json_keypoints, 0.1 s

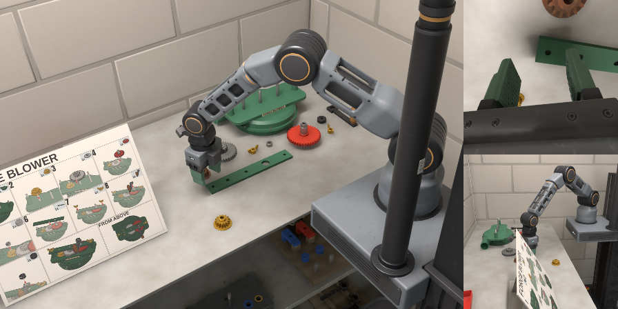R 488 317 60, 1 0 -100, 35 -94 1, 56. Base. Camera -552 787 1015, 69 -37 -62, -52 -85 -7
{"arm": {"points": [487.3, 317.0, 179.7, 474.8, 352.1, 59.5, 501.5, 281.0, 60.0]}, "base": [0.0, 0.0, 0.000]}

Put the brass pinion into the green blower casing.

{"arm": {"points": [434.9, 328.4, 184.4, 422.1, 363.5, 64.2, 448.0, 292.2, 64.6]}, "base": [0.1, 0.0, 0.000]}
